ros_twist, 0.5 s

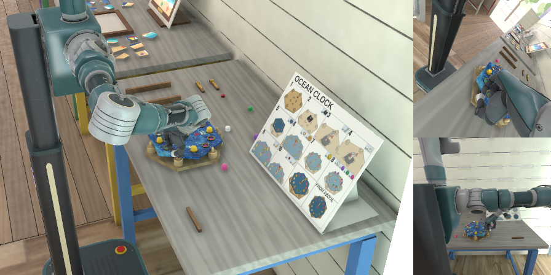R 261 -251 71, 2 -1 -100, -19 98 -1, 6, tips 18 31 107, 18 59 109, 7 45 63, -10 43 56, -22 42 51. Base. Camera -152 -1587 1049, 30 78 -55, 93 -36 0

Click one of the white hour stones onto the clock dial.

twist: {linear: {x: 0.002, y: 0.245, z: 0.012}, angular: {x: 0.01, y: 0.01, z: 0.22}}
gripper: {position: 0.000}
thumb: {thumb_x: 0.000, thumb_y: 0.000, thumb_z: 0.000}
index: {index_x: 0.000, index_y: 0.000, index_z: 0.000}
middle: {middle_x: 0.000, middle_y: 0.000, middle_z: 0.000}
ring: {ring_x: 0.000, ring_y: 0.000, ring_z: 0.000}
little: {little_x: 0.000, little_y: 0.000, little_z: 0.000}
cmd_vel: {linear: {x: 0.000, y: 0.000}, angular: {z: 0.000}}
